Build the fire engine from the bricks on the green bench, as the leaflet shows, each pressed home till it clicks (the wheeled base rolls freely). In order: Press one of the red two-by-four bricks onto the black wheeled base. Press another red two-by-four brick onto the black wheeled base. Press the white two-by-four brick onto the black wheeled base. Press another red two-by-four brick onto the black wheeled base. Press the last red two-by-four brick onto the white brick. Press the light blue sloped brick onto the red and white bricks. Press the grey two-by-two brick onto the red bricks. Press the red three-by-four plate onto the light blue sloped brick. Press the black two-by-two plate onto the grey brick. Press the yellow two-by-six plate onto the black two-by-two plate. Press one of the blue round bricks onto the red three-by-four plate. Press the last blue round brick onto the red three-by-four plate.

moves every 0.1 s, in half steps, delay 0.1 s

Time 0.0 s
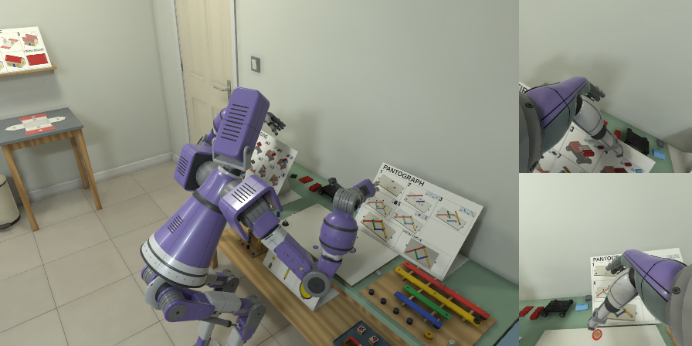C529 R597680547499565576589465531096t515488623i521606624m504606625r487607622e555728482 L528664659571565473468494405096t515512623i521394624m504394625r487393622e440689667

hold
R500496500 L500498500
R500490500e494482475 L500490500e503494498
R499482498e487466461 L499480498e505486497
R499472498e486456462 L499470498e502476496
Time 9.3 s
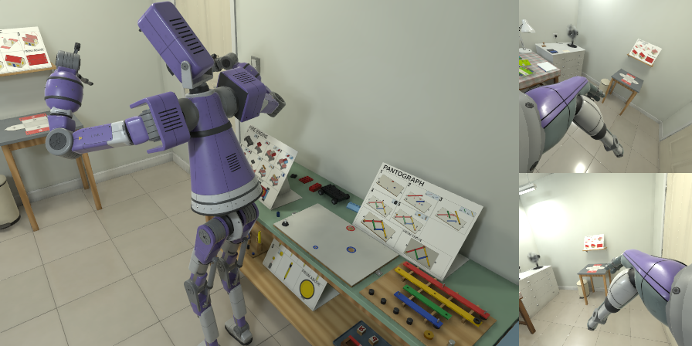C529 R419613708425565484452465581096t515488623i524605624m506606625r490540566e521639673 L322597619513565575599495487096t515512623i521394624m504394625r487393622e344625533

R507498502501502491500t500504501i500493501m500496500
R513496506501506480500t500510501i500487501m500490500
R521496509501510470500t500511501i500486500m500488500
R531498514502512461500t500513500i500489500m500488500
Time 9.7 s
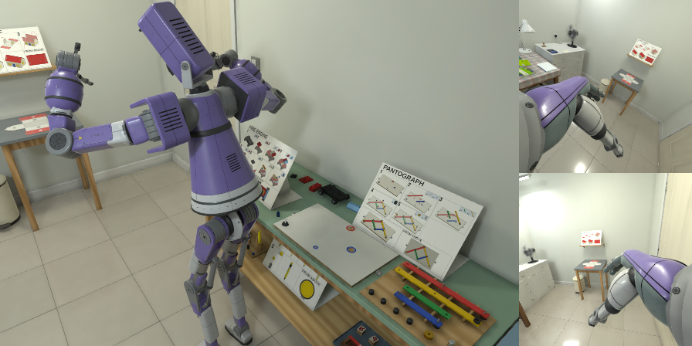C529 R422613709434574487452471583083t515497624i524592625m506597625r490540566e523631675 L322597619513565575599495487096t515512623i521394624m504394625r487393622e344625533

R544506522506516453500t500512500i500488500m500488500
R555514527511520449500t500512500i500488500m500488500
R565528531513520448500t500512500i500495500m500488500
R569540532516518451500t500504500i500496500m500495500
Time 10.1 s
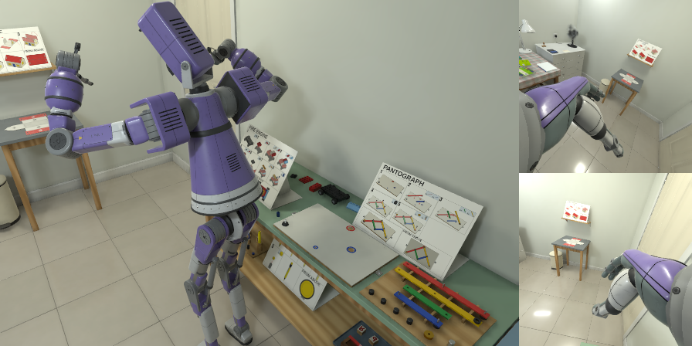C529 R434617715463593499455483588054t515512624i524579625m506582625r490540566e524619677 L322597619513565575599495487096t515512623i521394624m504394625r487393622e344625533

R575552530516514456500t500503500m500496500
R580558526515510460500t500502500
R580562521515506467500t501513498i499493499m500492498r500500498
R576562516513502472500t500501500i500499500m500499500r500500499
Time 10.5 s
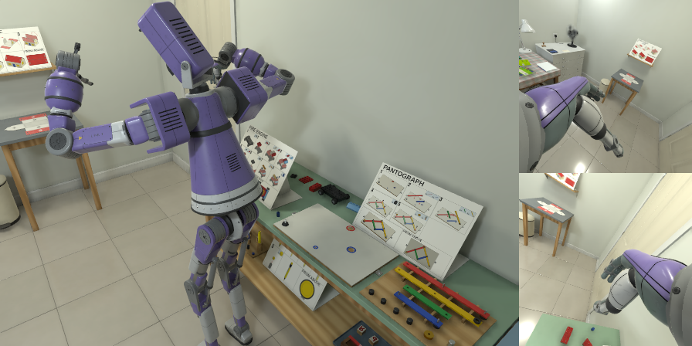C529 R453630721493599513458485589044t515518624i524576625m506576625r490540566e536605669 L322597619513565575599495487096t515512623i521394624m504394625r487393622e344625533

R577564512510498475500t500499500i500501500
R580568509508496480500t499495501r500500501
R581568506506492483500i500502500
R584572501505490483500
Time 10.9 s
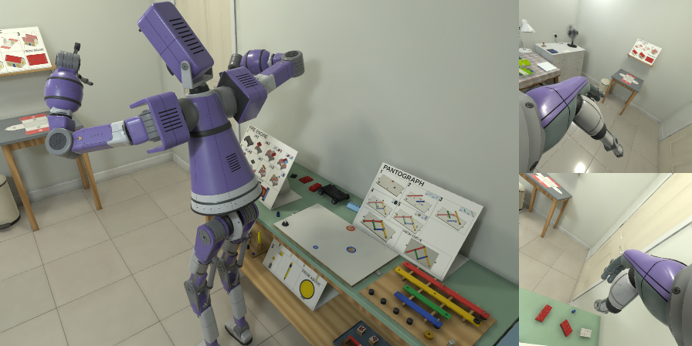C529 R470644723509598519452487587046t515516624i524577625m506577625r490540566e543586657 L322597619513565575599495487096t515512623i521394624m504394625r487393622e344625533

R580570496501488487500
R576572493498488488500
R578574492497486491500
R578574490497484493500
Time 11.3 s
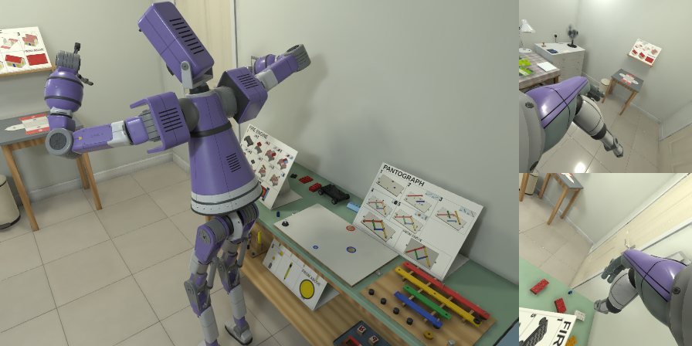C529 R487660722515597520444492582046t515516625i524577625m506577625r490540566e546580651 L322597619513565575599495487096t515512623i521394624m504394625r487393622e344625533

R576576487493482494500
R573576484492480496500
R573578479490480497500
R571576478491480499500
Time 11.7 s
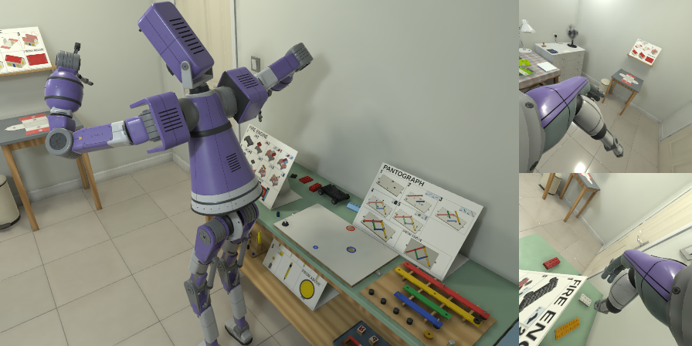C529 R504676718516597517432498573046t515516625i524577625m506577625r490540566e547580649 L322597619513565575599495487096t515512623i521394624m504394625r487393622e344625533

R568580477490478502500
R567582475488476502500
R565584474486476503500
R560584473487478505500
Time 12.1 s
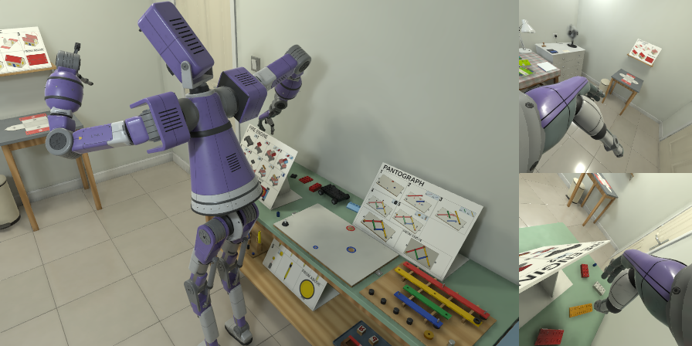C529 R518694713511599511420502560046t515516625i524577625m506577625r490540566e544584655 L322597619513565575599495487096t515512623i521394624m504394625r487393622e344625533

R556586473488478507500
R552588472490478508500
R546592474490478508500
R540594476490482508500
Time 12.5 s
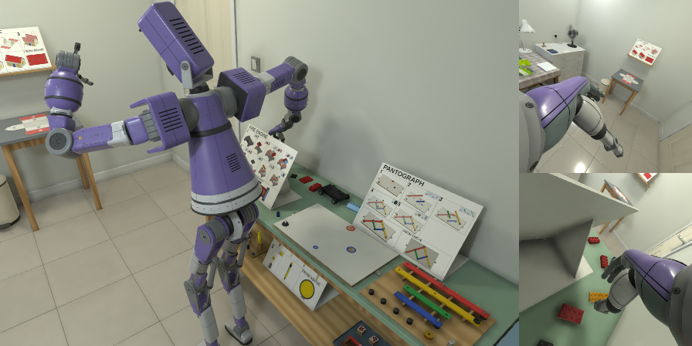C529 R529713707504600504411502546046t515516625i524577625m506577625r490540566e543600663 L322597619513565575599495487096t515512623i521394624m504394625r487393622e344625533

R531590480491486505500
R520582486495490504500
R512564491499494503500
R505544496
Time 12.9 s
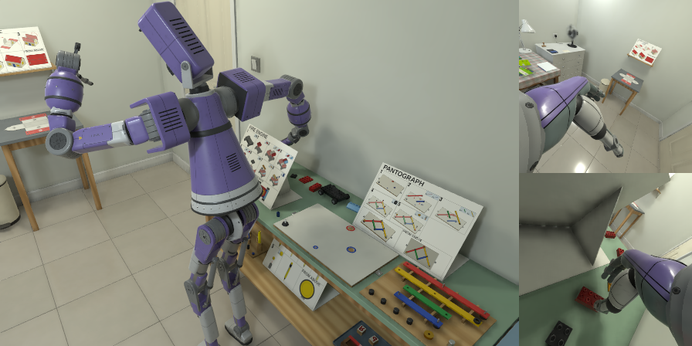C529 R534730703500600500408500538046t515516625i524577625m506577625r490540566e539619667 L322597619513565575599495487096t515512623i521394624m504394625r487393622e344625533

R502522499
R501506502
hold
R498500501
hold
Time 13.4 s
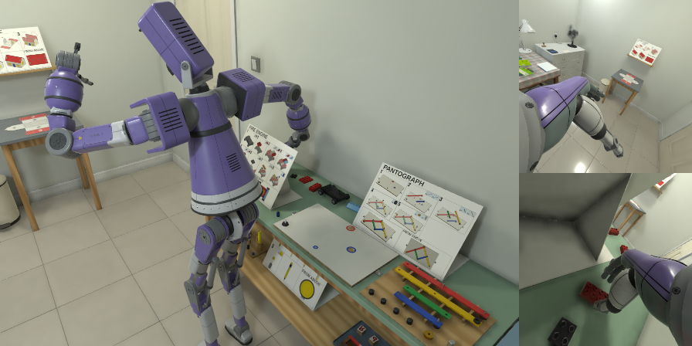C529 R534733703500600500408500538046t515516625i524577625m506577625r490540566e538622667 L322597619513565575599495487096t515512623i521394624m504394625r487393622e344625533

hold
hold
R504512499
R505524496
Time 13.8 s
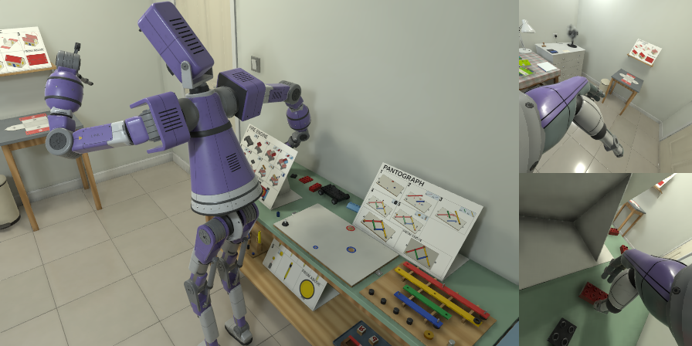C529 R534734703500600501408500538046t515516625i524577625m506577625r490540566e538623667 L322597619513565575599495487096t515512623i521394624m504394625r487393622e344625533

R503528497
R501526497t500504500i500498500m500497500
R500522500t500506500i500495500m500495500
R500520500t500506500m500495500
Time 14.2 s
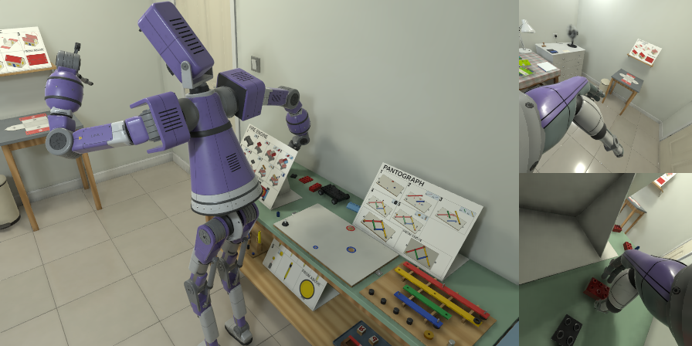C529 R535739702500600500408500538041t515519625i524575625m506575625r490540566e536629666 L322597619513565575599495487096t515512623i521394624m504394625r487393622e344625533

Rt500505500i500495500m500495500
R502504499t500505500i500496500m500495500
Rt500505500i500496500m500495500
Rt500505500i500496500m500495500
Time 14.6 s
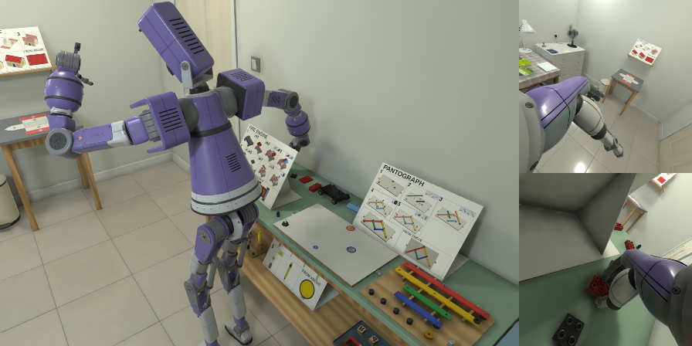C529 R535741702500600500408500538030t515525625i524570625m506569626r490540566e535631666 L322597619513565575599495487096t515512623i521394624m504394625r487393622e344625533

Rt500500499i500495500m500500499
Rt500506499i500498500m500497499
Rt501517495i499495498m500493497r500500497
Rt503526492i499491497m500488496
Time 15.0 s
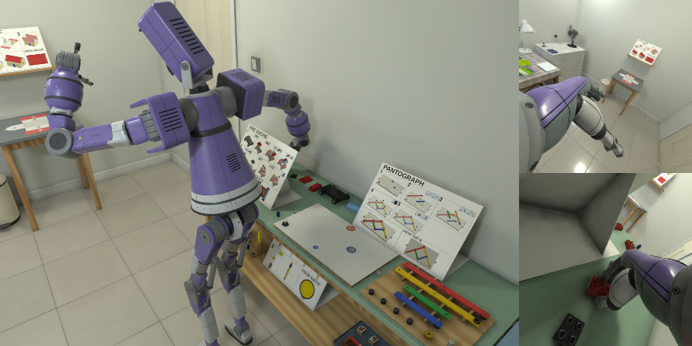C529 R535741702500600500408500538028t515526624i524568625m506568625r490541565e535631666 L322597619513565575599495487096t515512623i521394624m504394625r487393622e344625533

Rt503527491i498489496m500487495r500500497
Rt502525492i498488497r500500497
hold
Ri499488497r500500497
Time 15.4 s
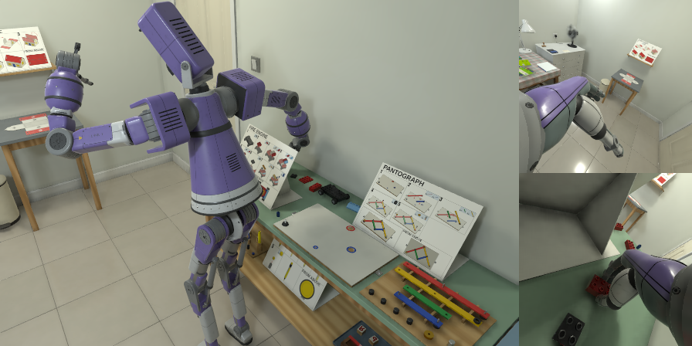C529 R535741702500600500408500538026t515527624i523568625m507568625r490541561e535631666 L322597619513565575599495487096t515512623i521394624m504394625r487393622e344625533

R500498500r500501497
R500482500
R499462503r500501497
R496440506500502500500
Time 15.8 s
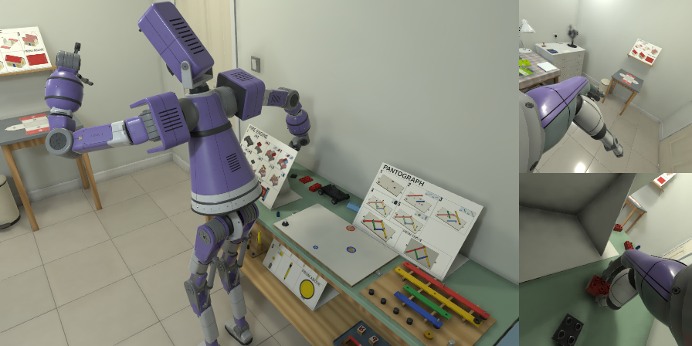C529 R535737703500600501408500538026t515527624i524568625m507568625r490542558e537626667 L322597619513565575599495487096t515512623i521394624m504394625r487393622e344625533

R491422510503506497500
R482408520507510495500r500501499
R472402528511512496500
R466406534514512497500
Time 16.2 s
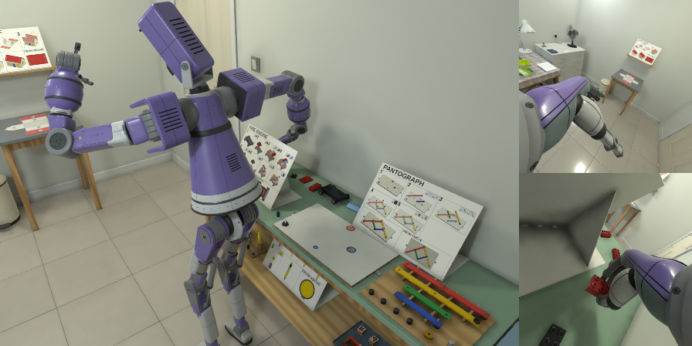C529 R531718707504600506410501544026t515527624i524568625m507568625r490543556e542605664 L322597619513565575599495487096t515512623i521394624m504394625r487393622e344625533

R460410541514514497500
R453412545515514499500
R450418542513510501500
R446420545513508501500
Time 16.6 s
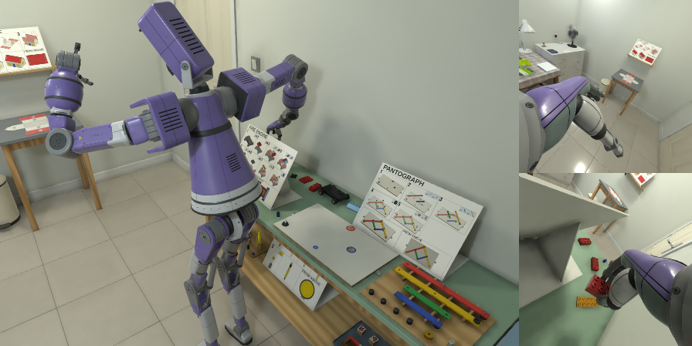C529 R523702715506599515414498552026t515527624i524568625m507568625r490543556e543593660 L322597619513565575599495487096t515512623i521394624m504394625r487393622e344625533

R443424547514508503500
R436426547515506505500
R435432543513502506500
R429432544511500507500
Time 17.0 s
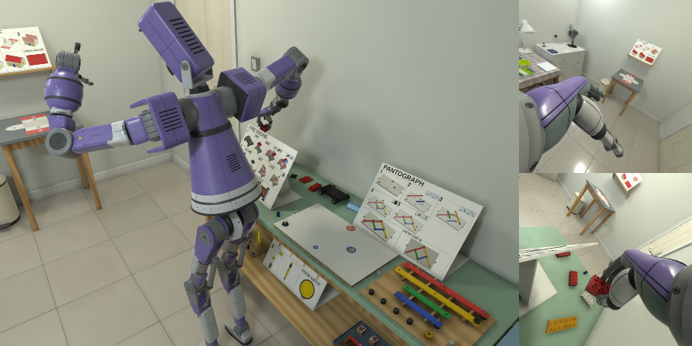C529 R508683727505597526417489555026t515527624i524568625m507568625r490543556e543584657 L322597619513565575599495487096t515512623i521394624m504394625r487393622e344625533

R425438541509500507500
R418442539508498510500
R415450536509498512500
R412458533507498512500
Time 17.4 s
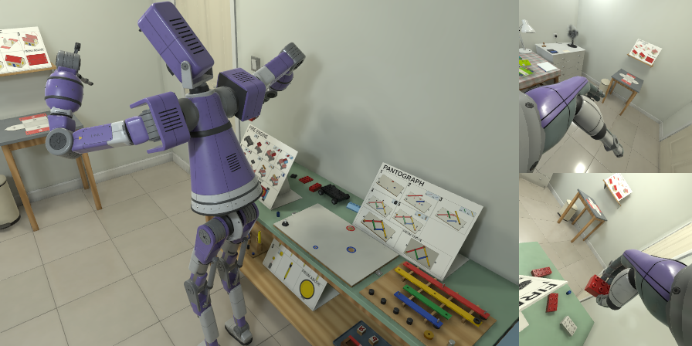C529 R491671735498595532418481554026t515527624i524568625m507568625r490543556e539582659 L322597619513565575599495488096t515512623i521394624m504394625r487393622e344625533

R405464527505498513500
R399474521505500513500
R399482514503504514500t503525492
R396492507501506515500
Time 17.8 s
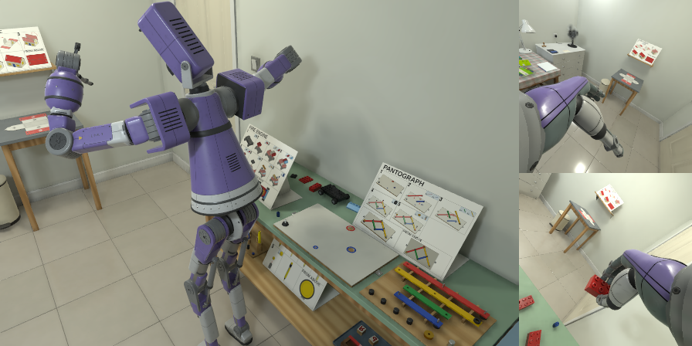C529 R469665740490593534421471554026t515527624i524568625m507568625r490543556e536588665 L322597619513565575599495487096t515512623i521394624m504394625r487393622e344625533

R392502502501508515500
R392512495501512515500
R397516491501516515500
R405518491500516513500e462640518
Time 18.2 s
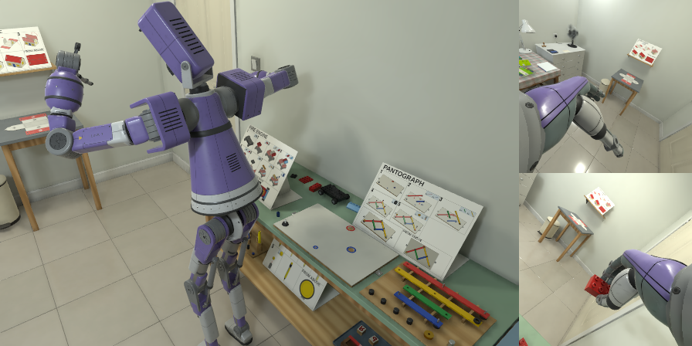C529 R447667740483592535429464560026t515527624i524568625m507568625r490543556e534612671 L322597619513565575599495487096t515512623i521394624m504394625r487393622e344625533

R415520489500516511500
R439516491498512507500
R455510493500508504500
R477506496501504502500
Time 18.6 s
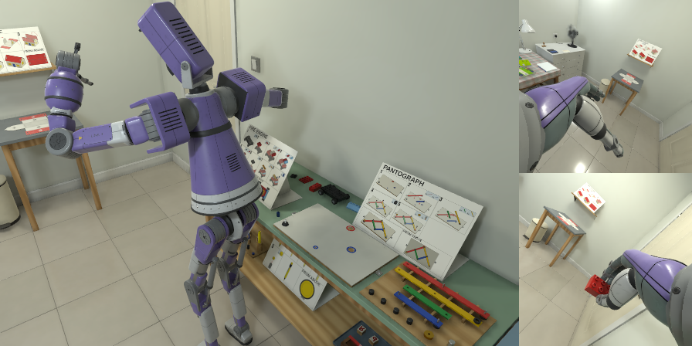C529 R432670738481591536437461567026t515527624i524568625m507568625r490543556e525633673 L322597619513565575599495487096t515512623i521394624m504394625r487393622e344625533

R492504496501502502500
hold
hold
hold
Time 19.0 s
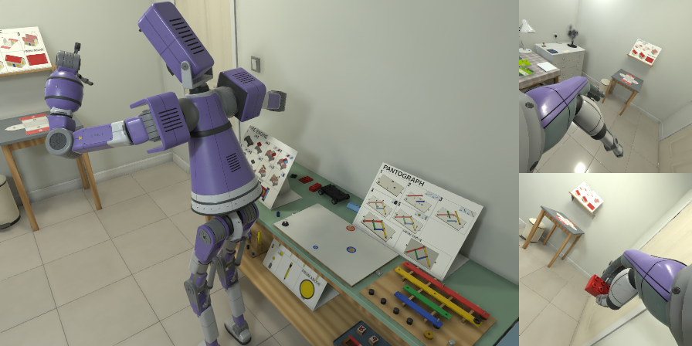C529 R431670737481591536438460567026t515527624i524568625m507568625r490543556e524634673 L322597619513565575599495487096t515512623i521394624m504394625r487393622e344625533

B501501494
B503503483
B505506470
B508508458
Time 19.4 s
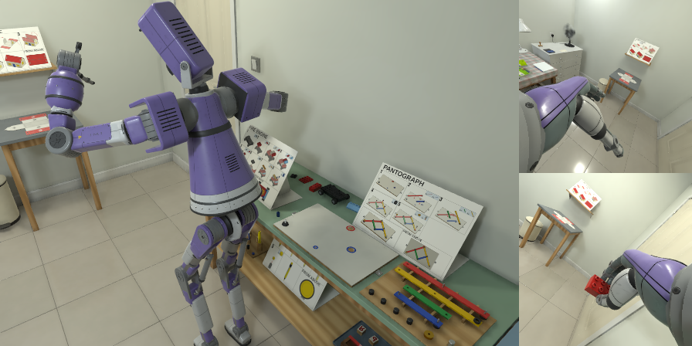C529 R438670738483591537441460570026t515527624i524568625m507568625r490543556e528634669 L323597625516565574598495483096t515512623i521394624m504394625r487393622e341625538

B510509448
B511510440
B512511432
B513512427
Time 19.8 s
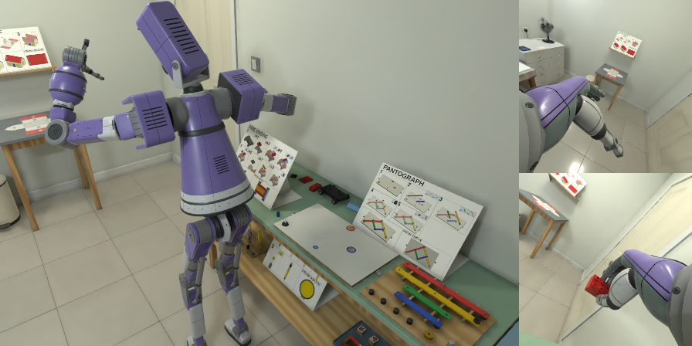C529 R461670740489591540454460579026t515527624i524568625m507568625r490543556e538634656 L328597648529565570594495466096t515512623i521394624m504394625r487393622e331625560

B514513423
R498500501499500498500 B514514423
B514513424
B514512427
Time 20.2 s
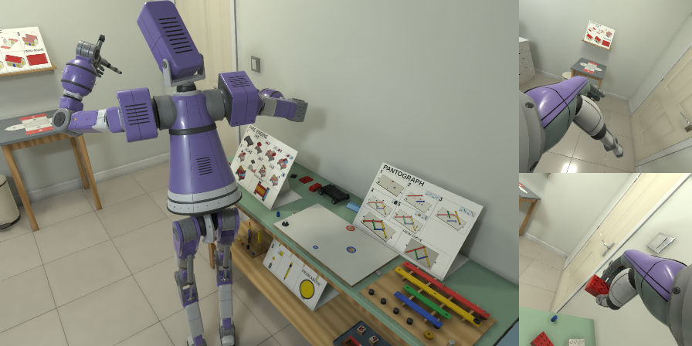C529 R491670735499591541473461588026t515527624i524568625m507568625r490543556e547634636 L341597675544565561584495445096t515512623i521394624m504394625r487393622e324625589

B513512430
B511511439
B509509447
B507507458
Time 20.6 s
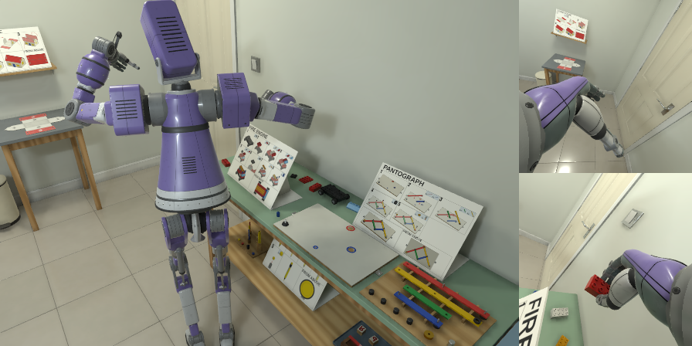C529 R515670726507591540490461591026t515527624i524568625m507568625r490543556e551634618 L356598696555565552572495431096t515512623i521394624m504394625r487393622e323625614

B506506468
B504504480
hold
hold
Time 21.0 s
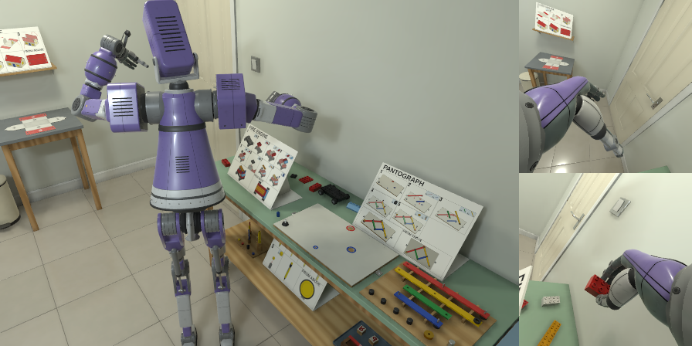C529 R523670722509591539497461592026t515527624i524568625m507568625r490543556e551634612 L363598703559565548567495426096t515512623i521394624m504394625r487393622e324625623

hold
hold
Rt504525492m498487496
hold
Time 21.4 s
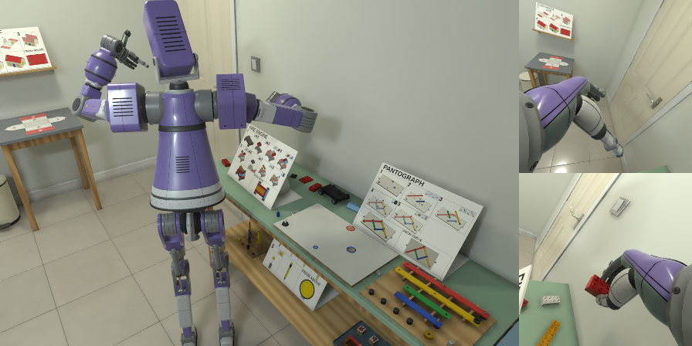C529 R523670722509591539496461592026t516527624i524568625m507568625r490543556e551634612 L363597702558565548567495426096t515512623i521394624m504394625r487393622e324625623

hold
hold
E498500
E483499
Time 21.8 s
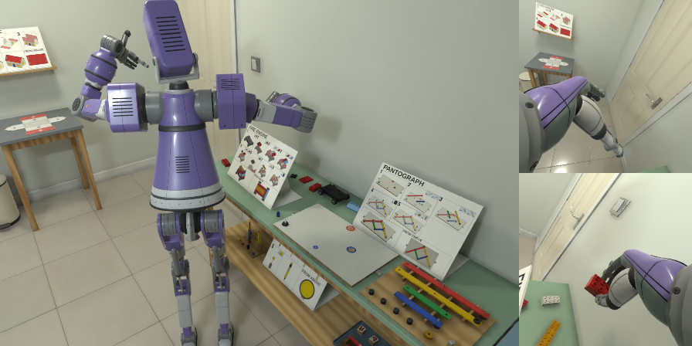C529 R523670721509591539496461592026t517527624i523568625m505567625r490543556e551634612 L363597702558565548567495426096t515512623i521394624m504394625r487393622e324625623

Rt501525492m500489496 E458498
E426497
E395495
E369494
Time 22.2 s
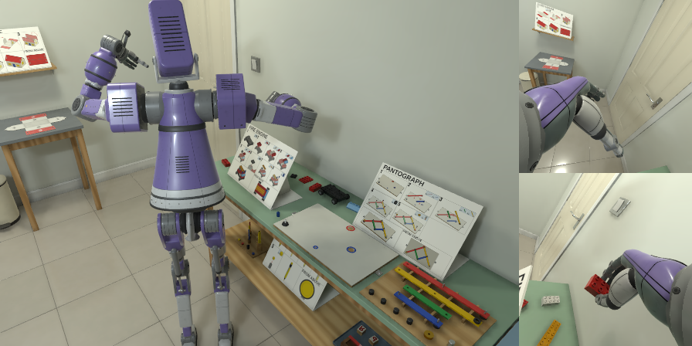C529 R523670722509591539496461592026t517527624i523568625m506567625r490543556e551634612 L363597702558565548567495426096t515512623i521394624m504394625r487393622e324625623

E350493
E344493
E347493
Rt500525492 E360493
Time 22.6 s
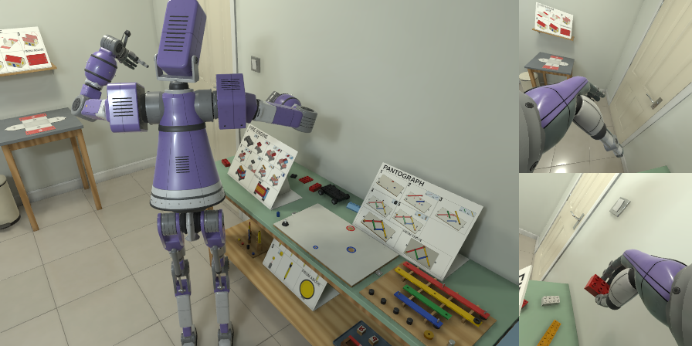C529 R523670722509591539496461592026t517527624i523568625m506567625r490543556e551634612 L363597702558565548567495426096t515512623i521394624m504394625r487393622e324625623

E381494
E412496
E447497
hold
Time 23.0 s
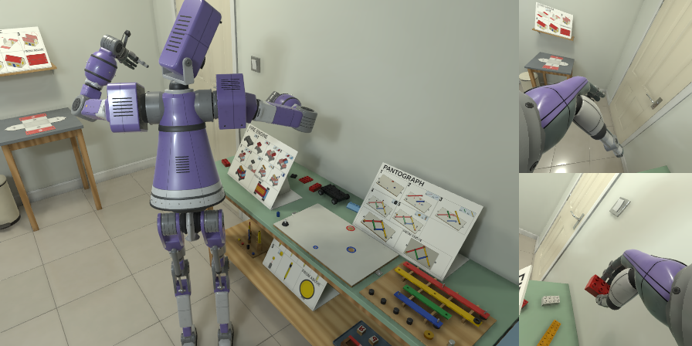C529 R523670722509591539496461592026t515527624i523568625m506567625r490543556e551634612 L363597702558565548567495426096t515512623i521394624m504394625r487393622e324625623

hold
hold
hold
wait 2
R512510492499502504500
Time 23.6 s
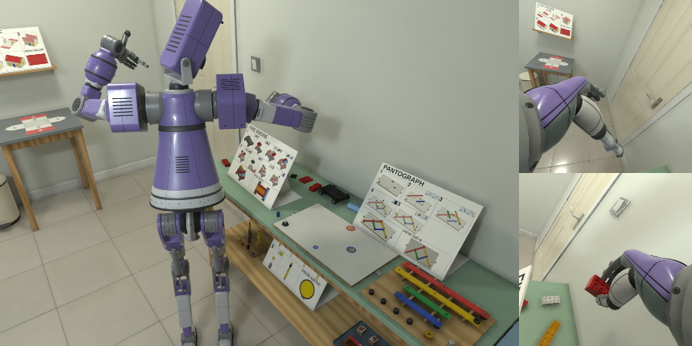C529 R523670722509591539496461592026t515527624i523568625m506567625r490543556e551634612 L363597702558565548567495426096t515512623i521394624m504394625r487393622e324625623

R528520482500506510500
R548532470500510513500
R560542462499512517500
R571550455496516523500
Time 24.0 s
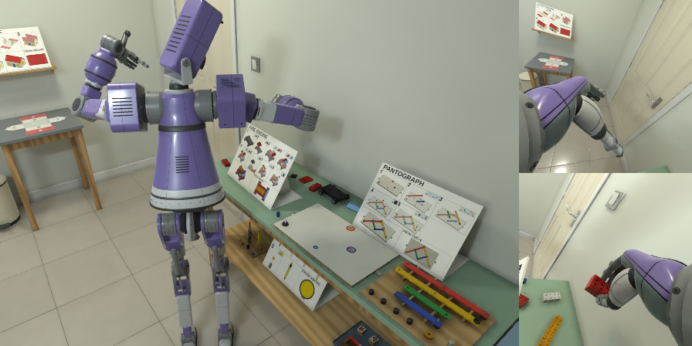C529 R530676717505592539504461592026t515527624i523568625m506567625r490543556e555628605 L363597702559565548567495426096t515512623i521394624m504394625r487393622e324625623

R572550451495520525500
R556540458495518519500
R537528468494514513500e508468491
R528522476497512510500e505494488
